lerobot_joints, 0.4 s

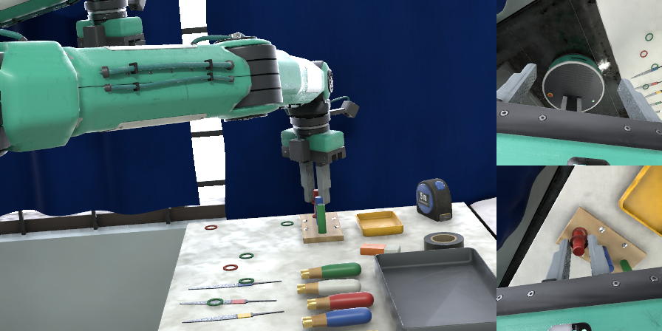R joints 85 10 -99 32 -85 78 -147, 824 -181 49, 4 0 -100, -18 -98 -1, 23. L joints 96 23 -79 92 -84 103 -109, 587 51 275, 0 0 -100, 0 -100 0, 110. Torso joints 601. Camera -387 -956 466, 77 59 -24, 59 -80 -8
{"right_j1.pos": 84.8, "right_j2.pos": 10.2, "right_j3.pos": -99.1, "right_j4.pos": 32.5, "right_j5.pos": -85.1, "right_j6.pos": 78.0, "right_j7.pos": -147.4, "right_grip.pos": 21, "left_j1.pos": 96.0, "left_j2.pos": 22.5, "left_j3.pos": -79.5, "left_j4.pos": 92.3, "left_j5.pos": -84.0, "left_j6.pos": 102.5, "left_j7.pos": -109.1, "left_grip.pos": 100, "t1.pos": 601.2}

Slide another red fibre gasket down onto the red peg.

{"right_j1.pos": 83.0, "right_j2.pos": 9.6, "right_j3.pos": -99.4, "right_j4.pos": 31.2, "right_j5.pos": -85.7, "right_j6.pos": 76.0, "right_j7.pos": -148.0, "right_grip.pos": 18, "left_j1.pos": 96.0, "left_j2.pos": 22.5, "left_j3.pos": -79.5, "left_j4.pos": 92.3, "left_j5.pos": -84.0, "left_j6.pos": 102.5, "left_j7.pos": -109.1, "left_grip.pos": 100, "t1.pos": 601.2}
